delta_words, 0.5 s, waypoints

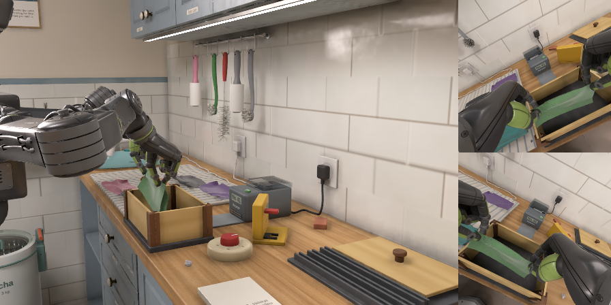R -169 256 1075, -14 97 21, 90 4 44, 0, tips 14 39 124, 16 54 125, 7 45 64, -10 43 56, -22 42 51. L -230 254 1202, 8 97 -23, -90 -3 -43, 0, tips 16 -42 122, 16 -57 123, 6 -45 63, -10 -43 56, -22 -42 51. Base. Camera 406, 0 17 99, 100 1 0

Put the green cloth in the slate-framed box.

R left 3 down 48 away 1 cw 1 open 1t501506498i500495498m500500500r500500500l500500500 L left 2 down 43 tipaway 0t501490496i502511496m500500500r500500500l500500500 B501500500
